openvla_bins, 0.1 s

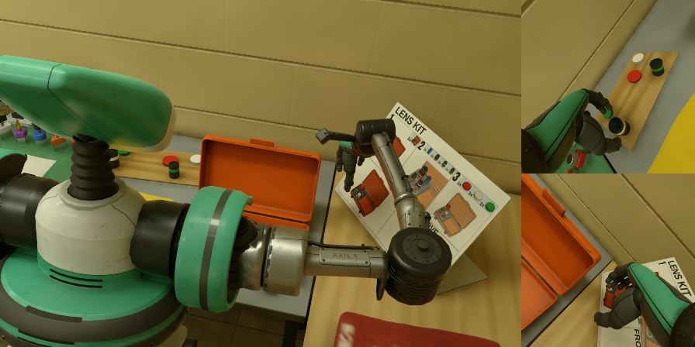R 201 7 1270, -5 80 60, -5 -61 79, 60, tips 15 9 125, 21 84 125, 4 84 125, -12 85 122, -27 87 109. L -423 -83 1498, -6 80 60, -62 44 -65, 55, tips 15 -12 124, 24 -82 125, 6 -82 125, -10 -40 66, -21 -39 60. Base. Camera 950, 5 -79 -60

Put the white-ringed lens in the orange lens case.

128 128 128 128 128 128 160 128 128 128 128 128 128 128 128 128 128 128 128 128 128 128 129 133 133 128 128 128 132 128 127 128 128 127 128 128 127 128 128 128 128 128 128 128 128 128 128
